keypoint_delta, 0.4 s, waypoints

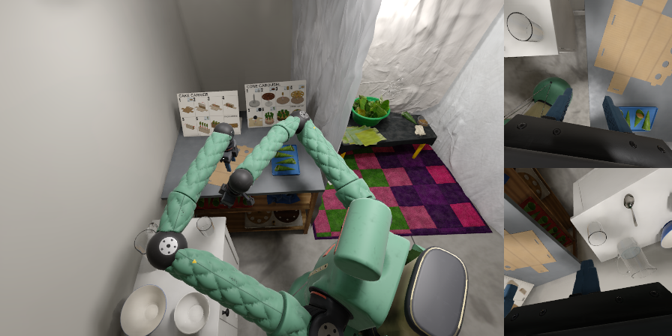R -192 859 511, -48 87 12, -25 -1 -97, 0. L -170 862 720, 0 100 0, 26 0 97, 56. Base. Camera 1952, -6 78 62, 100 8 0

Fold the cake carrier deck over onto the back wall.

R499500500 L499500500 B557470493
